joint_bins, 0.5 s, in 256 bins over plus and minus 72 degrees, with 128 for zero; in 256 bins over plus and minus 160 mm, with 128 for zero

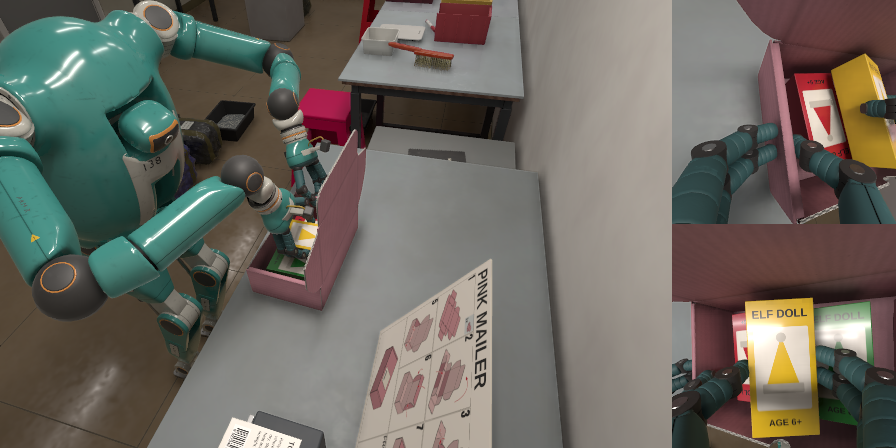R joints 66 49 -52 107 -115 73 -21, 511 -79 84, 29 33 -90, -2 -94 -35, 57, tips 0 -39 145, 12 36 147, -12 36 147. L joints 60 49 -53 115 -130 66 -26, 494 55 69, 42 -40 -82, -24 -92 33, 8, tips 0 11 145, 12 -13 146, -12 -13 146. Torso joints 467. Base. Camera 762 -645 726, -22 68 -70, 96 27 -3

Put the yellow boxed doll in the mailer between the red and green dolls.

142 118 114 122 119 153 138 85 128 128 128 128 128 128 128 128 128 128 128 128 128 128 128 128 0 128 128 128 128 128 128 128 128 128 128 128 128 128
